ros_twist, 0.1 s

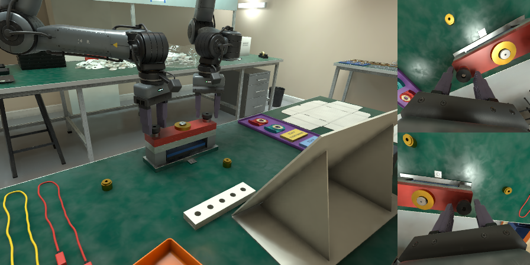R 217 -97 906, 0 0 -100, 33 -94 0, 49. L 212 94 906, 0 1 -100, -61 -79 0, 48. Base. Camera 788 -382 1179, -72 55 -42, 60 80 3

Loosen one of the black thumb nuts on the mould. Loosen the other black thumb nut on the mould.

right_twist: {linear: {x: 0.000, y: 0.000, z: 0.000}, angular: {x: 0.00, y: 0.00, z: 0.00}}
right_gripper: {position: 0.049}
left_twist: {linear: {x: 0.000, y: 0.000, z: 0.000}, angular: {x: 0.00, y: 0.00, z: 0.00}}
left_gripper: {position: 0.048}
cmd_vel: {linear: {x: 0.000, y: 0.000}, angular: {z: 0.00}}
